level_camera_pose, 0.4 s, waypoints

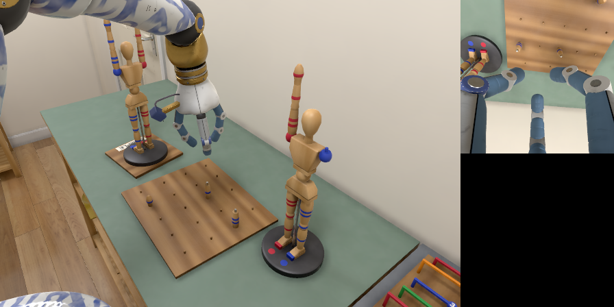R -58 377 599, 9 99 7, -23 -5 97, 37, tips 0 -27 147, 23 13 146, -23 14 146. Base. Camera 624, 0 56 83, 100 1 0
R485594400509599507477495597037t500500500i500500500m500500500 B500500500

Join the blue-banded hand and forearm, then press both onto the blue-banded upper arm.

R458624410508600506477496597038m500500501
